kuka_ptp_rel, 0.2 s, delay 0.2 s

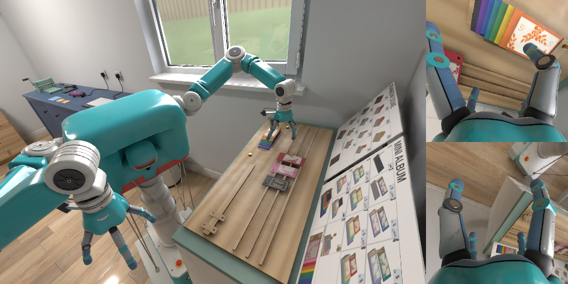R joints 87 45 -46 98 -84 116 162, 456 -163 208, -1 -1 -100, 0 100 -1, 126, tips 0 -73 123, 72 0 123, 0 72 123, -72 0 123. L joints 43 118 -58 105 111 -68 -1, 322 590 78, -1 0 -100, -100 4 1, 109, tips 0 61 123, 96 0 108, 0 -61 123, -92 0 112. Torso joints 324. Base. Camera 814 -109 611, -70 44 -56, 60 79 -13

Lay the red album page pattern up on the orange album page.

L: PTP_REL {A1 2.29, A2 -7.50, A3 1.78, A4 -2.05, A5 -4.54, A6 -3.62, A7 -2.00}
L: GRIP(109.6)
